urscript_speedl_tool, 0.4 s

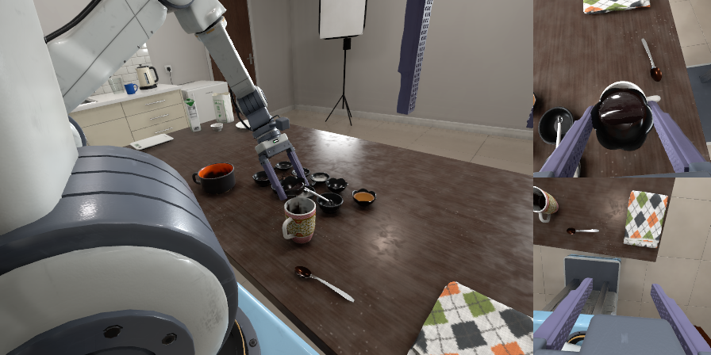R 160 64 217, 0 100 0, 70 0 -72, 80. L 34 342 565, 35 84 -41, -76 0 -65, 70. Camera 492, -5 47 88, 99 10 0

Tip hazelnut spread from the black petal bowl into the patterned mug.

speedl(in_tool([0.000, 0.000, 0.000, 0.00, 0.00, 0.00]), a=5) # right
rq_move(0) # right
speedl(in_tool([0.137, -0.011, 0.086, 0.02, 0.00, -0.03]), a=5) # left
rq_move(64) # left
